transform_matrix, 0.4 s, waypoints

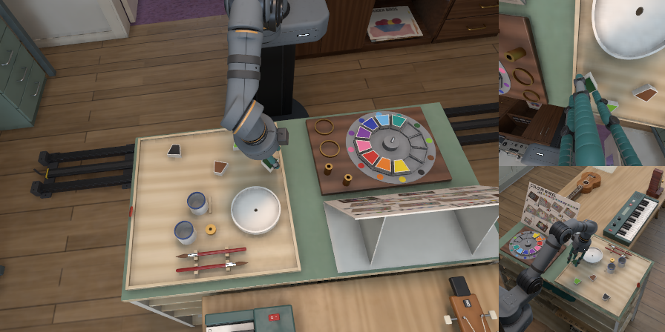R 567 -52 63, -23 22 -95, 71 -63 -32, 44. Base. Camera 1062 -107 880, -50 -1 -87, 10 99 -7
matrix: 0.665 0.710 -0.229 0.567 0.746 -0.629 0.218 -0.052 0.011 -0.316 -0.949 0.063; gripper: 0.044
base: 0.000 0.000 0.000

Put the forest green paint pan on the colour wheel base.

matrix: 0.454 0.854 -0.253 0.553 0.891 -0.433 0.138 0.034 0.008 -0.288 -0.958 0.107; gripper: 0.005
